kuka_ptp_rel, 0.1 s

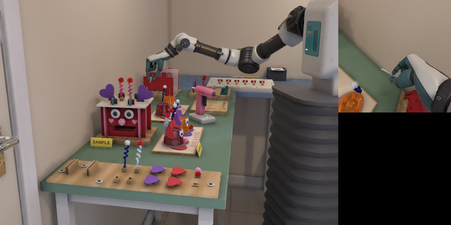R joints 23 54 86 52 -58 2, 550 -554 141, 23 0 -97, 97 -9 23, 0, tips 15 37 124, 16 56 125, 7 45 62, -10 43 56, -22 42 51. Torso joints 360. Base. Camera 708 1113 434, -14 -95 -27, -99 14 0

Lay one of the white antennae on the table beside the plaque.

PTP_REL {A1 2.43, A2 -1.67, A3 -6.53, A4 5.56, A5 0.03, A6 -9.89}
